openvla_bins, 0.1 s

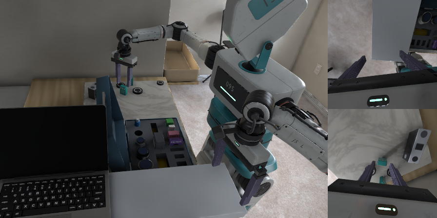R -216 -144 1476, -10 79 61, -89 -34 30, 54. L 184 199 764, -10 79 61, -40 -59 70, 128. Base. Camera 1749, 10 -79 -61

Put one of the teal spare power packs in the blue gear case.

127 132 130 128 128 128 108 128 128 128 128 128 128 255 128 128 128
